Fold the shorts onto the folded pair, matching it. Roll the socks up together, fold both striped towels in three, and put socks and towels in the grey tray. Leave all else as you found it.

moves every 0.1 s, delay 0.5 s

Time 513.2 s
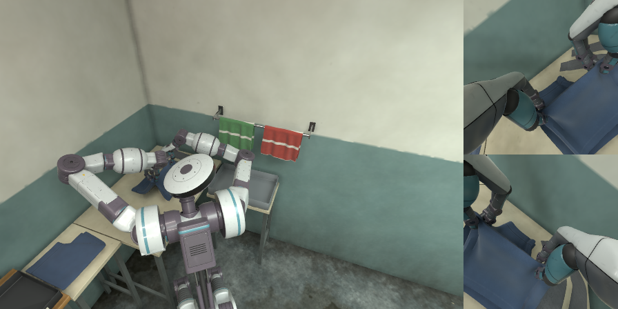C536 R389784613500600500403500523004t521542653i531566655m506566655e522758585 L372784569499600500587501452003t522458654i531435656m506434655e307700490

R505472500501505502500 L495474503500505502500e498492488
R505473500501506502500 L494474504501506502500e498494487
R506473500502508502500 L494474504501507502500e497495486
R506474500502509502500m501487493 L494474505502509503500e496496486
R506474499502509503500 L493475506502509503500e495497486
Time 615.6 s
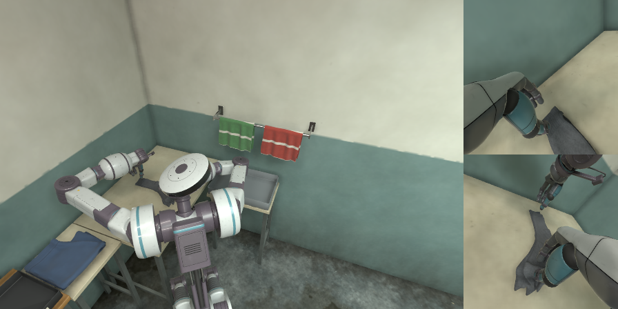C536 R395810557499600499442500581023t521538653i530581655m506581654e515772584 L333803600499600500583500445044t522474653i530410655m506409654e289736490

R502498497 L501493471499515500500e491501463
R502498498 L502495472499514499500e492502464
R502498498 L502496474500514499500e493506464
R502497498 L502498476500515499500e495505466
R501498498 L502500477499515499500
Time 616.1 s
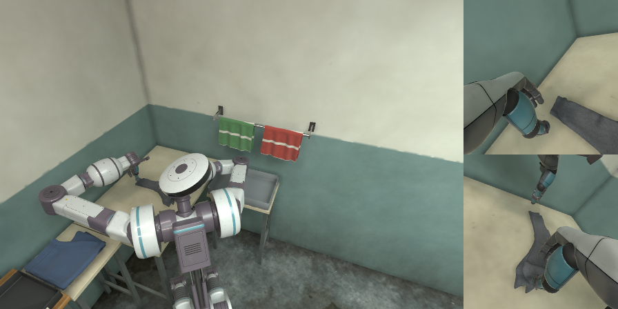C536 R397807556499600500442500581044t521526653i530590655m506590655e515771584 L333796584500600500562501421044t522474653i530410655m506409654e280736467

R501497499 L503500478499515499500
R501498499 L504500478500515499500
R502498499 L505500478500515499500
R502498498 L505500477500515499500
R501497499 L505500477500515500500
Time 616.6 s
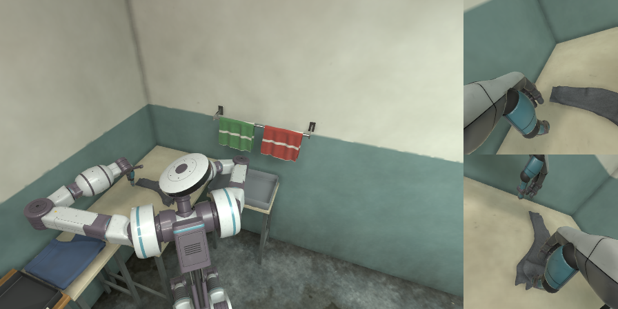C536 R398806554499600499442500581044t521526653i530590655m506590655e516771585 L334794571499600500540500408044t522474653i530410655m506409654e277737451

R501498499 L505501478499514500500
R501498499 L506501479499514499500
R501499499 L506500481499513499500
R501499499 L505500483500511499500
R501499499 L503501488500508499500
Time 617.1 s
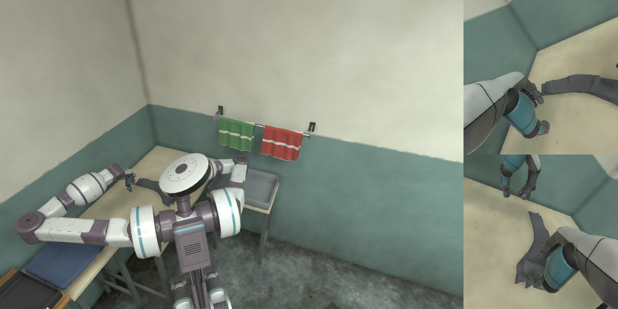C536 R398805554499600499442500581044t521526653i530590655m506590655e516770585 L337794557499600500509500400044t522474653i530410655m506409654e276743432

L502501492499505500500
L501500496499503500500
hold
hold
hold
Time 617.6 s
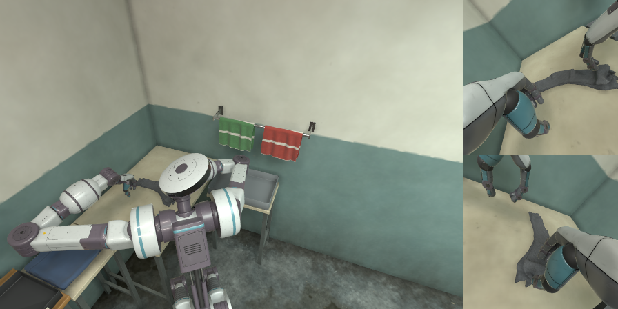C536 R399804553499600500442500581044t521526653i530590655m506590655e516769585 L340794547500600501485500401044t522474653i530410655m506409654e277746421

R500501499
R501503499501501500500
R502506499
R502507499501500501500
R502509498501500501500
R502511498
